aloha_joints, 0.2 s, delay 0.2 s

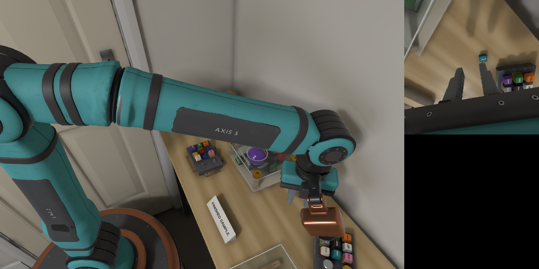R joints 33 2 108 0 70 106, 563 -331 62, -1 1 -100, 64 -76 -1, 28. Camera 213 -483 632, 36 61 -70, 82 -57 -7
[0.584, 0.041, 1.877, 0.003, 1.229, 1.856, 0.26]

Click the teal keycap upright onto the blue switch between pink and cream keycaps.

[0.599, 0.082, 1.853, 0.002, 1.203, 1.874, 0.26]
